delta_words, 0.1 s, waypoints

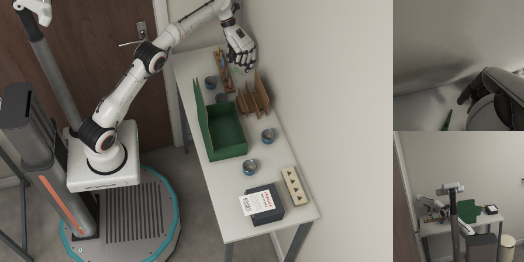R 135 1498 1332, -14 97 -18, 77 -1 -64, 45, tips 22 21 177, 22 112 178, 9 62 105, -14 57 94, -30 56 85. Base. Camera 1541, -3 84 55, 100 4 0

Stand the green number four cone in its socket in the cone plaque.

R left 2 down 18 near 4 close 1t500501500i500500500m499500500r500499500l501500500 B500500500
